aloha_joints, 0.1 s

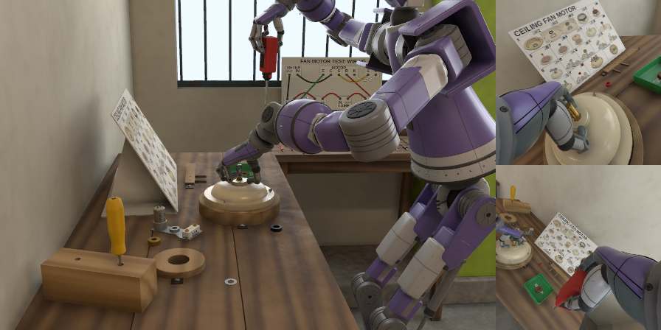R joints 128 86 -69 127 -85 85 -151, 388 -298 392, 0 0 -100, 97 24 0, 36, tips 18 13 124, 24 63 126, 6 65 124, -10 43 55. L joints 81 43 -81 111 36 -57 65, 493 48 72, -5 -19 -98, -96 26 -1, 23, tips 18 -21 107, 17 -73 108, 6 -45 63, -10 -43 55. Torso joints 456. Base. Camera 574 1308 509, -8 -95 -29, -100 8 1
[1.406, 0.742, -1.409, 1.933, 0.630, -0.987, 1.134, 0.24, 0.018, -0.021, 0.107, 0.017, -0.073, 0.108, 0.006, -0.045, 0.063, -0.010, -0.043, 0.055, 2.226, 1.509, -1.197, 2.221, -1.483, 1.483, -2.637, 0.38, 0.018, 0.013, 0.124, 0.024, 0.063, 0.126, 0.006, 0.065, 0.124, -0.010, 0.043, 0.055, 0.456, 0.000, 0.000, 0.000]

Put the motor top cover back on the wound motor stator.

[1.407, 0.756, -1.413, 1.948, 0.643, -0.974, 1.110, 0.08, 0.019, -0.045, 0.096, 0.020, -0.049, 0.096, 0.006, -0.045, 0.063, -0.010, -0.043, 0.056, 2.230, 1.507, -1.194, 2.222, -1.480, 1.488, -2.635, 0.22, 0.020, 0.057, 0.110, 0.021, 0.042, 0.117, 0.005, 0.047, 0.114, -0.010, 0.043, 0.055, 0.456, 0.000, 0.000, 0.001]
